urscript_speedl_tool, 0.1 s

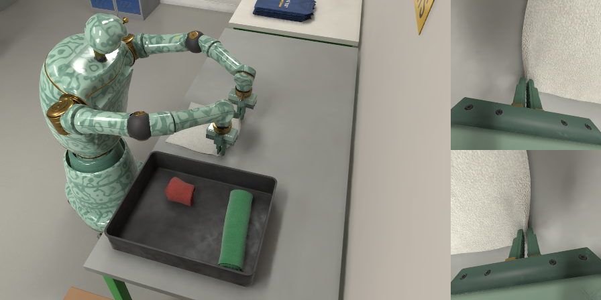R -7 1048 997, -3 100 1, 93 3 -36, 7. L 75 1049 1209, -4 100 2, -94 -5 34, 4. Base. Camera 1063, 1 72 69, 100 -1 0

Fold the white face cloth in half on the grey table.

speedl(in_tool([0.000, 0.000, 0.000, 0.00, 0.00, 0.00]), a=5) # right
rq_move(239) # right
speedl(in_tool([0.000, 0.000, 0.000, 0.00, 0.00, 0.00]), a=5) # left
rq_move(255) # left
set_base([0.000, 0.000, 0.00])
